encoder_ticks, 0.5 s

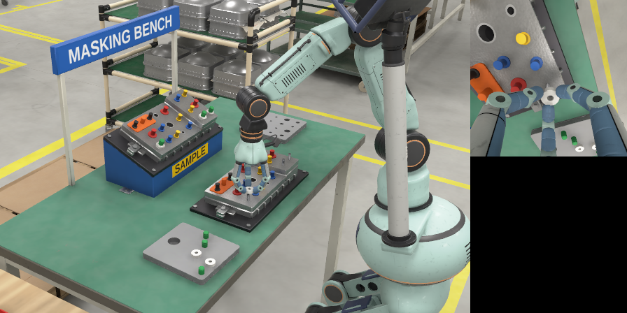R joints -45 10 111 -10 52 -75, 289 294 99, -1 0 -100, -59 81 0, 21, tips 0 -17 146, 17 10 146, -16 9 146. Torso joints 169. Base. Camera -379 1573 949, 43 -77 -46, -86 -51 4
1534,2159,3317,1938,2637,1190,21,0,-17,146,17,10,146,-16,9,146,169,0,0,2048

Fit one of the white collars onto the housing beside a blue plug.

1540,2169,3319,1937,2623,1186,6,0,-14,145,11,7,144,-11,7,144,169,0,0,2048
